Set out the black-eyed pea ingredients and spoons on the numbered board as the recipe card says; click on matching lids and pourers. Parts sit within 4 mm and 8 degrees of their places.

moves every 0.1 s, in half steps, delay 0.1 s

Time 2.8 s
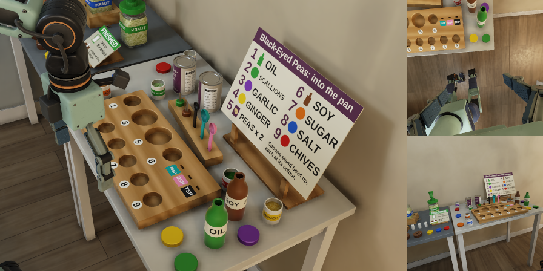C541 R451657404499600501565501424138e366566397

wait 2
Re501500490
hold
Re501502482
hold
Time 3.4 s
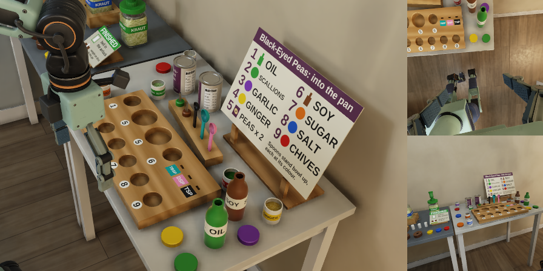C541 R451657404499600500565501424138e366567395

Re501502482
hold
hold
hold
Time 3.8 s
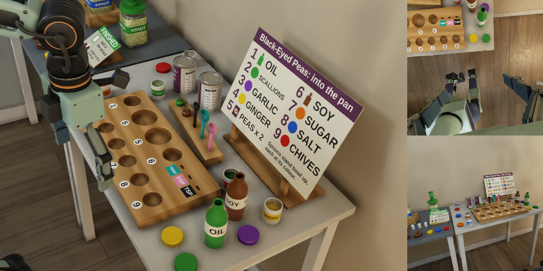C541 R451657404499600500565501424138e366567392

hold
B501501499
B506506495
B514513490
B522519485
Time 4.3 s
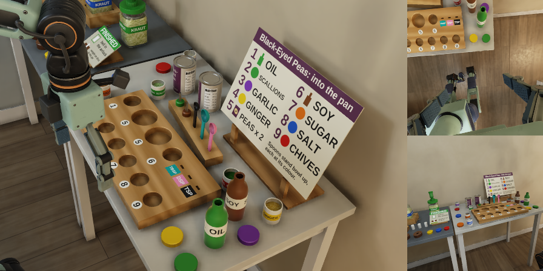C541 R452657405499600501564501423138e367567396

B529525481
B534529477
B536531475
B537532474
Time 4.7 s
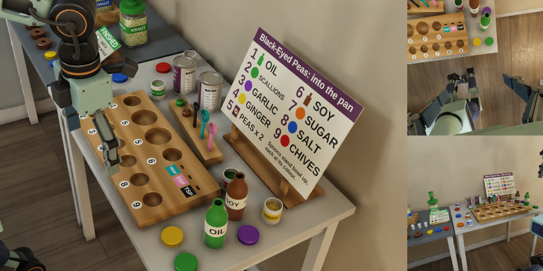C541 R455657417500600501559501419138e370567414

B537532474
B536530475
B532527478
B527523481
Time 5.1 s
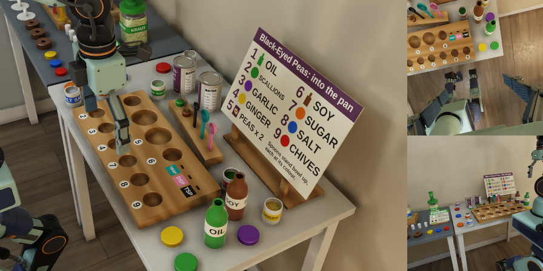C541 R460657431499600500553501415138e374567434

B519517486
B512511491
hold
hold
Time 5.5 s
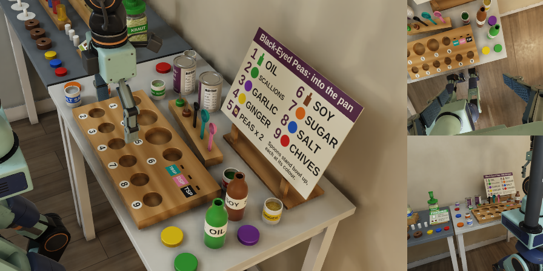C541 R462657438499600500549501413138e377567442

hold
hold
hold
hold
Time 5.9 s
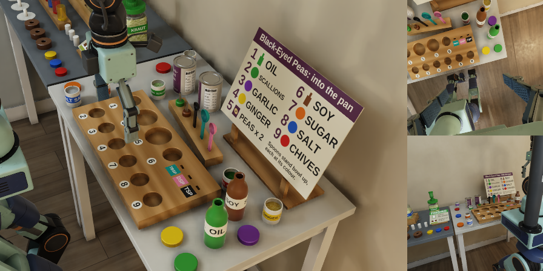C541 R462657437499600500550501413138e376567441

hold
R517510497500500500460
R535522493499500499460
R558538489499500499460
R573548485500500500460
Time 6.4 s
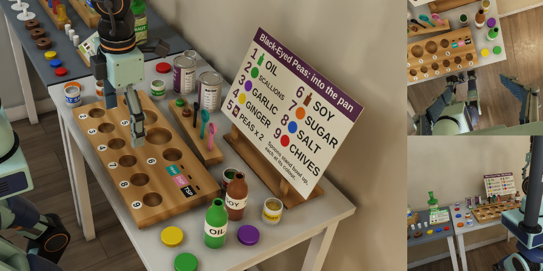C541 R471663435500600500550500413107e385566447

R585556482500500500460
R589558481500500500460
R589558481499500499460
R590558482500500497472
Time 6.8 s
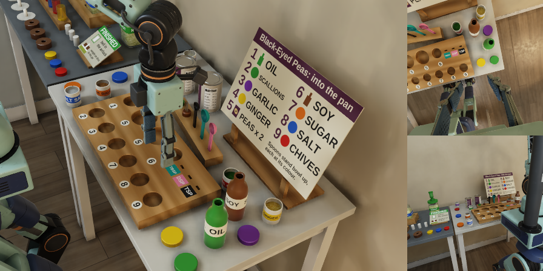C541 R491675431499600500550500413048e412571461

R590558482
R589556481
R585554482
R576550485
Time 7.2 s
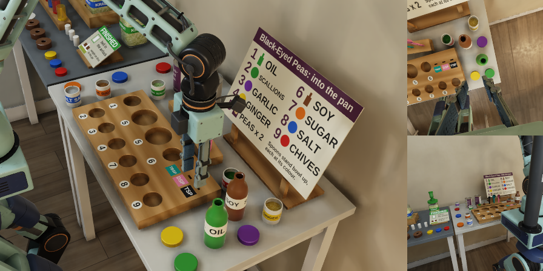C541 R507686427499600500549501413042e434583463

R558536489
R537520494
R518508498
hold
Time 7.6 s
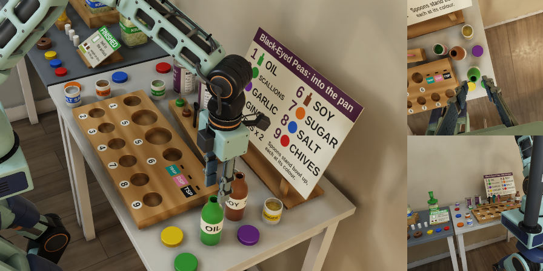C541 R516692426499600500550500413042e443590462

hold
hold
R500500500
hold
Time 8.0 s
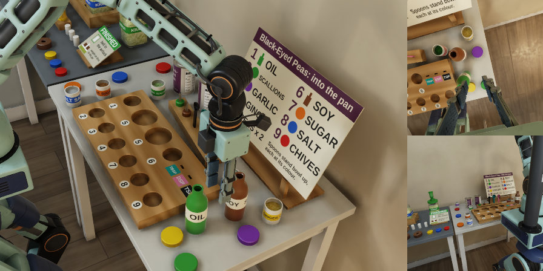C541 R516692426500600500549500413042e443590462

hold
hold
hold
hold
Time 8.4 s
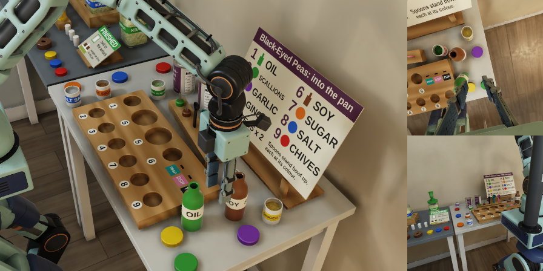C541 R516692426500600500549500413042e443589462

R486500511
R471500524
R457500539
R450500546
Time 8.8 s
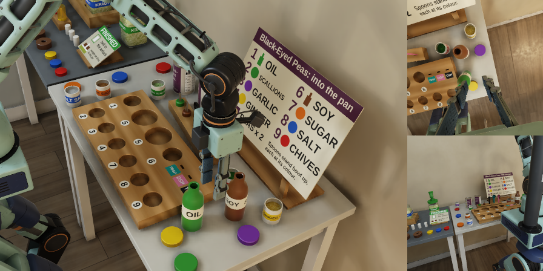C541 R509692432500600500549500413042e437585464

R457500539
R469500526
R485502513
hold
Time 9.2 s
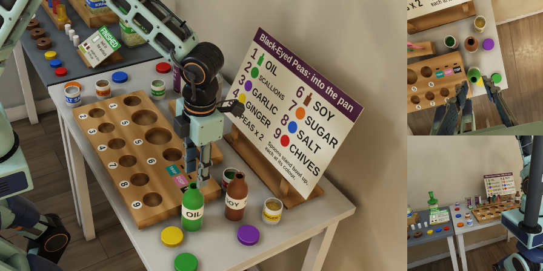C541 R503692436500600500549499413042e431581466

hold
hold
hold
R499522501
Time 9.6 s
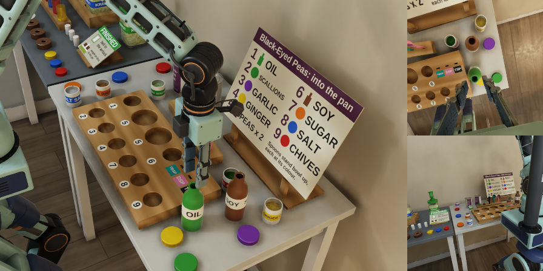C541 R503692437500600500549500413042e431581466

R497542503
R497546503
R499536499500500500475
R499524499
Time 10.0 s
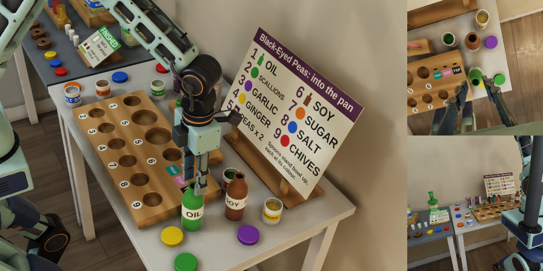C541 R503701437500600500549500413040e435584467

R500512500
hold
hold
R500482500
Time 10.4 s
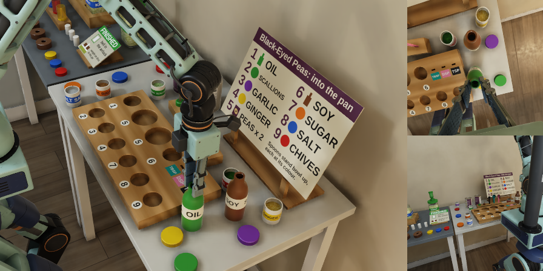C541 R503702437500600500549500413025e435584467

R500460503
R496440510e469480506
R489436523
R481452548
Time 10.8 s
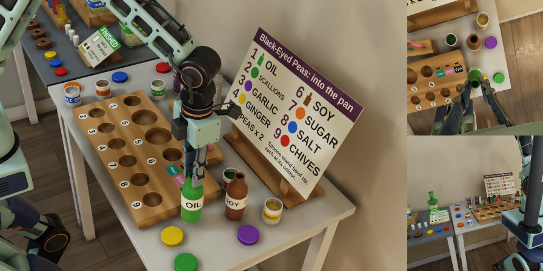C541 R501690441500600500549500413025e429580468

R470474574
R460492590
R459496597
R457498601
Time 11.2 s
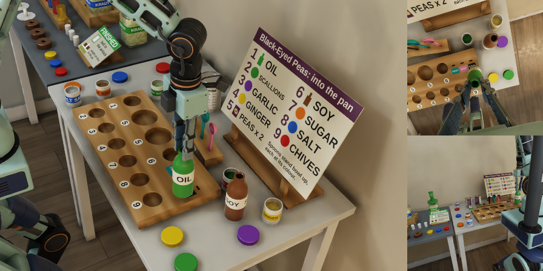C541 R493688460500600499549499413025e418575471

R457498604
R457498601e462490519
R457498601e465494519
R457498601e469496517
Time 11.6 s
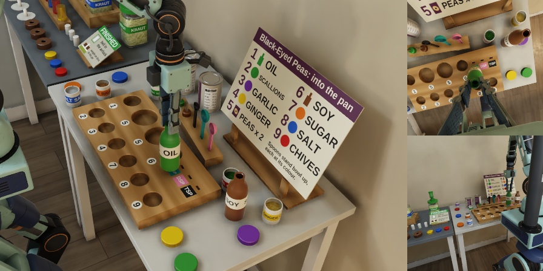C541 R485688480500600499549499413025e409573475

R457498601
R459498599
R457498598
R456498602
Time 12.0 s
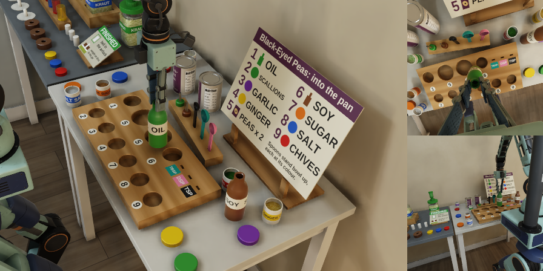C541 R474688504500600499549499413025e404573479

R456498602
R457498604
R459498599
R457498601
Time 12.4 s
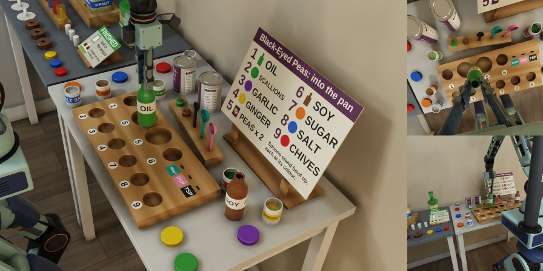C541 R466688524500600499549499413025e401574485

R457498598e483514540
R460498592e484516543
R464498585
R474498564
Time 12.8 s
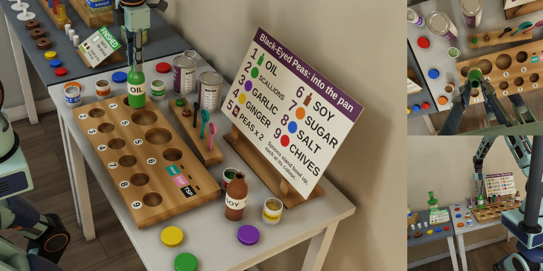C541 R457688547500600499549499413025e398578495

R483498540
R493496518
hold
hold
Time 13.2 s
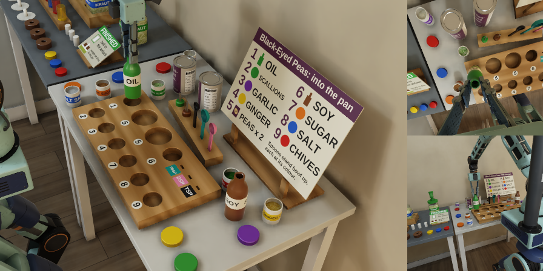C541 R455688550500600500549500413025e397579497

R499498499
hold
hold
hold
R499516499
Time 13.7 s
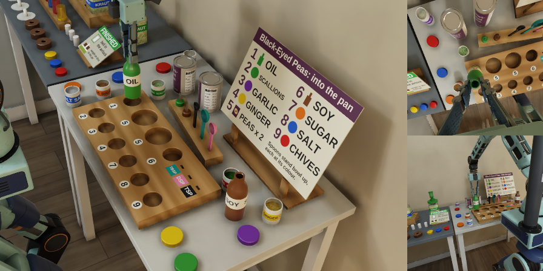C541 R455688550500600500549500413025e397579497

R496532499
R496534499
R497526500
R497524500
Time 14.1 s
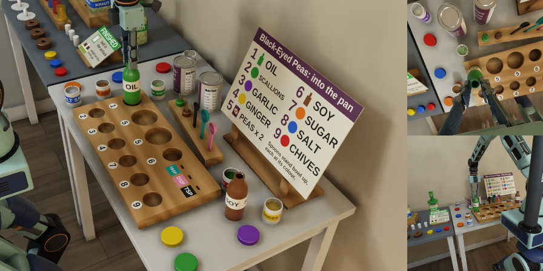C541 R454695550500600500549500413025e398581499

R500524500
R500516500
R500506500
R500502500
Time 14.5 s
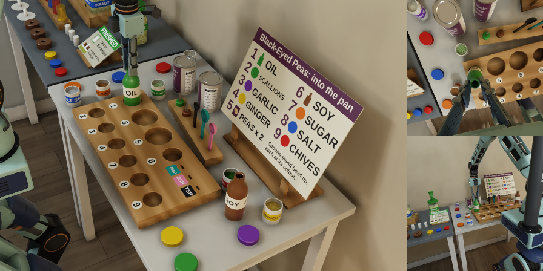C541 R454699550500600500549500413025e399582501

R500502500500500500517
hold
hold
hold
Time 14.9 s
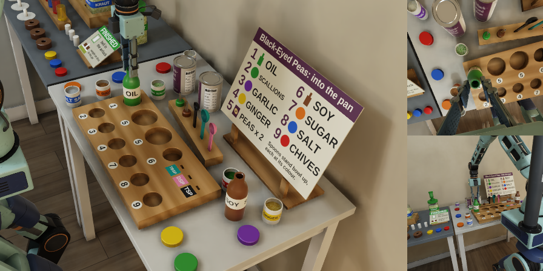C541 R454699550500600500549500413043e399582501

hold
hold
R501484501
R504466504
R513458513
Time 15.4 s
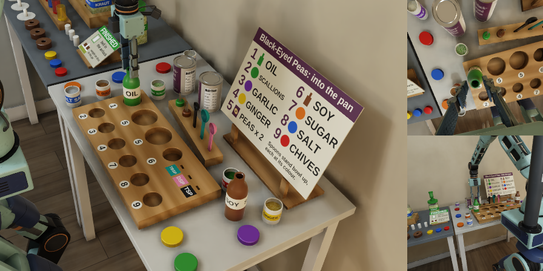C541 R455697550500600500549500413042e398581500

R526466522500500500518
R539494535
R546524545
R549556548
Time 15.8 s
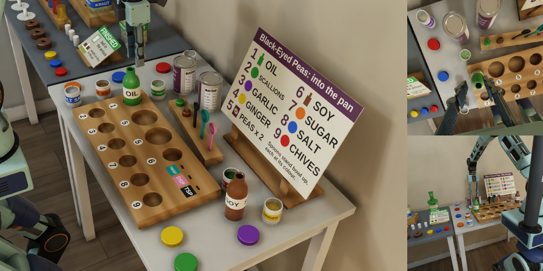C541 R461693556500600500549500413055e403586505

R546572545
R541574541
R536568535e530558543
R526552525
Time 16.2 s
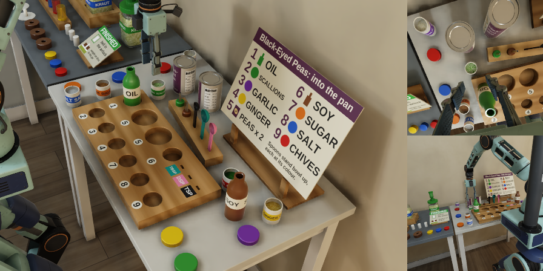C541 R470708566499600499549499413060e412599516

R516532518
R509516508
hold
hold
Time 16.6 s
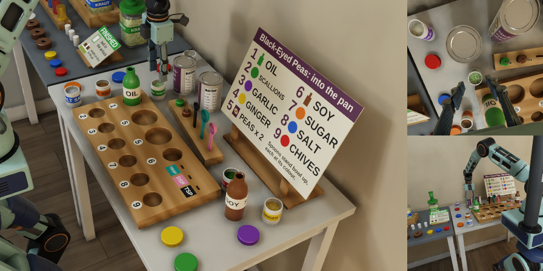C541 R474714569500600499549500413060e414603519

hold
hold
R500512500
R500522497
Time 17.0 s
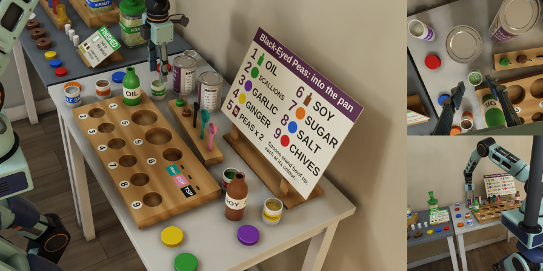C541 R474714569500600500550500413060e414604519

R500528497
R500528500
R500528500
R500528500
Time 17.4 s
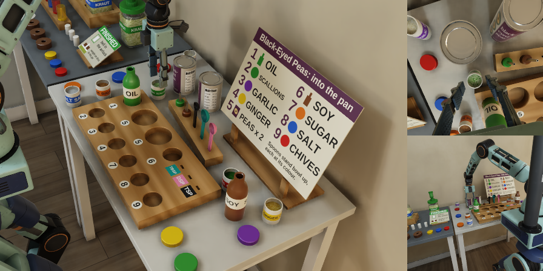C541 R474721568500600500549500413060e415606520

R500528500
R499526501501500501481
R499518501
R500512500
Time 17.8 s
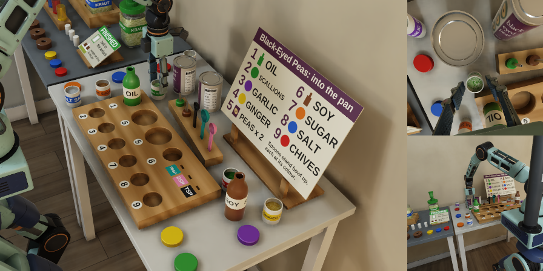C541 R473726568499600500550500413056e417609521

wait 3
R501504499500500500496
hold
hold
R500486500
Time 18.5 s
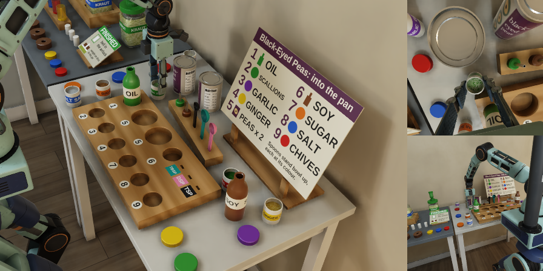C541 R473726568499600500550500413045e417609521

R496466501
R483440503
R465426505
R441430509
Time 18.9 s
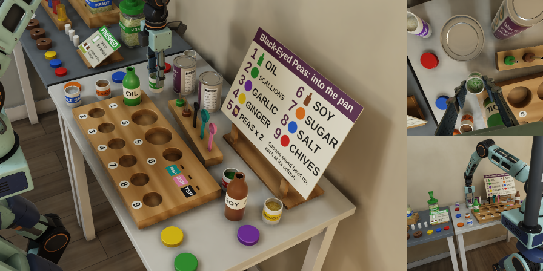C541 R468713569500600501549501413045e412602518

R422442511
R410454504
R408466494e435458478
R408484477e439460474
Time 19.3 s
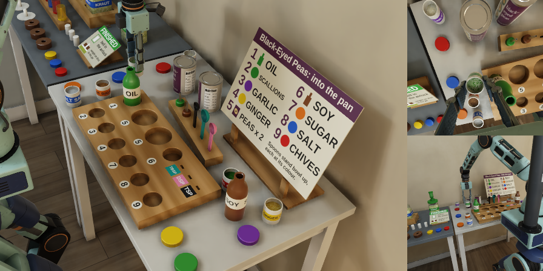C541 R451705570500600501549501413045e399591513

R408500460e449460464
R424512440e461460457
R437518424e473460451
R454520413
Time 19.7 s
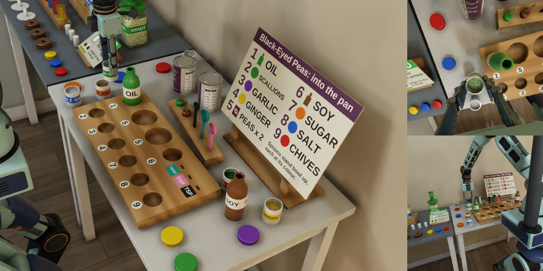C541 R434707557500600501549501413045e390582503

R471520410
R482520413
R492518419
R496512441
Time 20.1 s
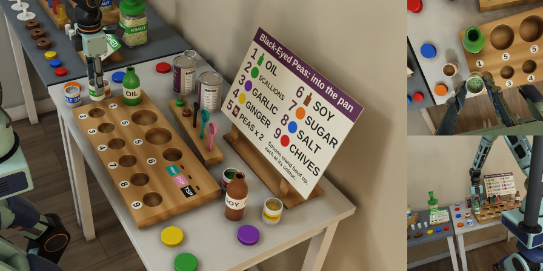C541 R429711539500600501549501413045e389576493

R500510460
R501504482
hold
R500500500499500499500
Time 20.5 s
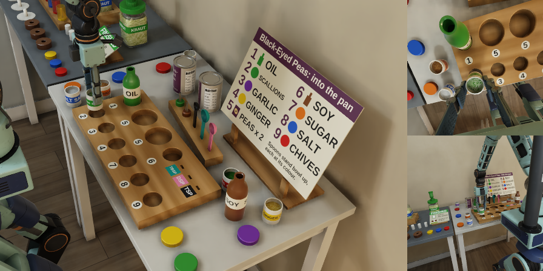C541 R429712533499600500549501413045e390575491

hold
hold
hold
R503514500
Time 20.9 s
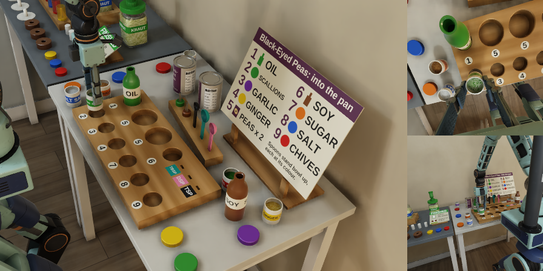C541 R429712533500600500549500413045e389575492

R504530499
R503532500
R500524500
R500518500
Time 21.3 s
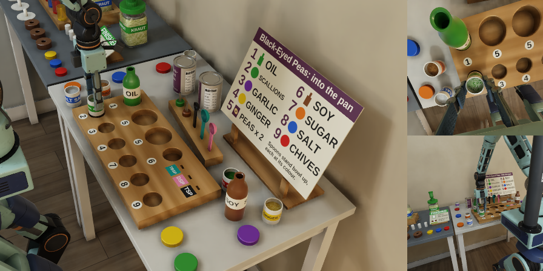C541 R430718533500600500549500413045e391578496

R500516500
R500514500
R500508500
R500504500
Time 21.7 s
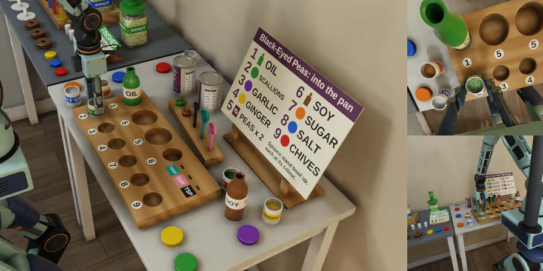C541 R430721533500600500549500413045e393579498

R500502500500500500515
hold
hold
hold
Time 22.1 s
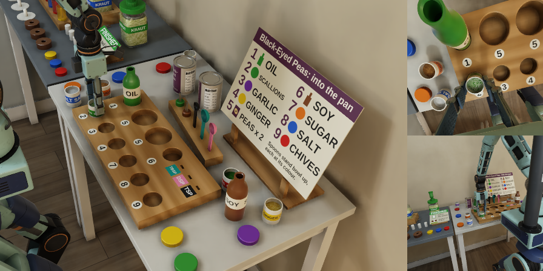C541 R430722533500600500549500413048e393579498

hold
hold
hold
hold
R500482500
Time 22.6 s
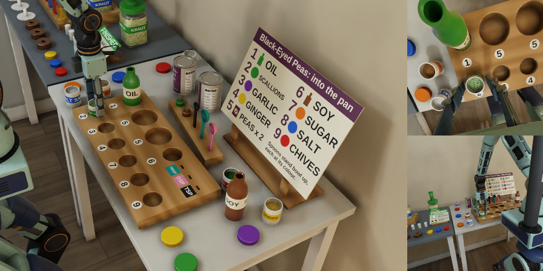C541 R430722533500600500549500413060e393579498

R500462500
R500444506
R502440516501500499500
R505452538503498497500
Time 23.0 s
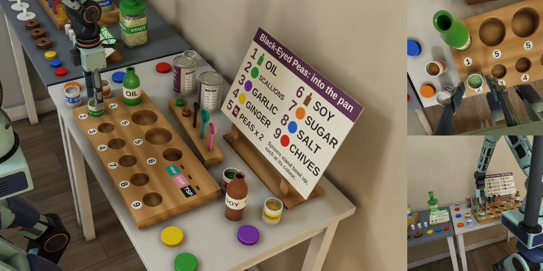C541 R430712534500600500549500413060e389575491

R509470562503498494500
R514486586503496491500
R518494599506496491500e488528552
R527496602506496491500
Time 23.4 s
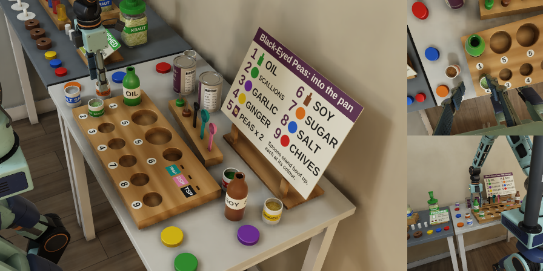C541 R432706549505600503551500414060e387578498

R532498601507496490500
R539502597508496489500
R545506594508494489500
R552508593508494489500
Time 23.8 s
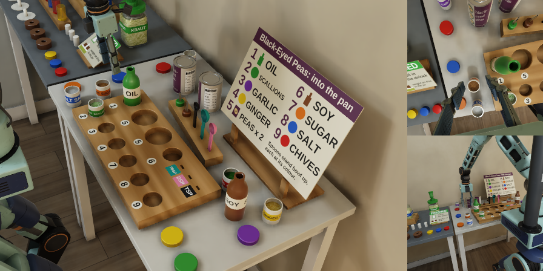C541 R441707574513599508555499416060e388587510

R558510587510496490500
R566508581510496490500
R573508580511494489500
R579510574510494487500
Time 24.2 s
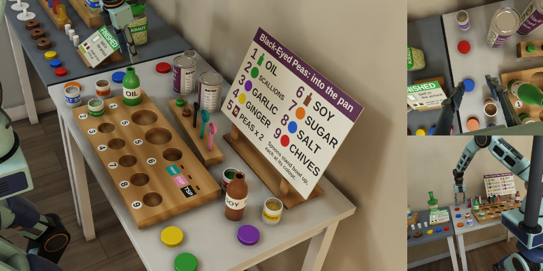C541 R453708590519597513557500418060e395598520

R583508567508496489500
R588508561510496490500
R594508555511496489500
R598508548511496489500
